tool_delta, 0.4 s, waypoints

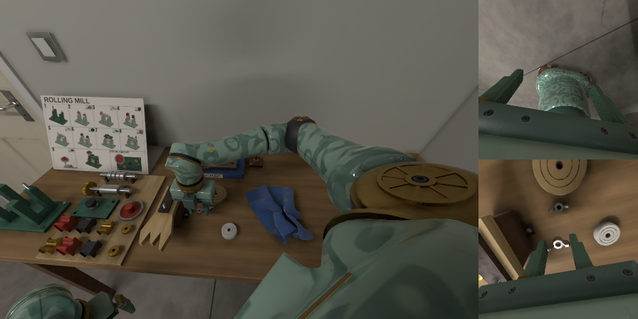R -123 488 311, 0 100 1, 99 0 -11, 37. L -321 595 48, 0 100 0, 70 0 72, 110. Base. Head -46 42. Camera 1374, 0 67 74, 100 0 0

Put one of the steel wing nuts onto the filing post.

R488437434499500497490 L500500500
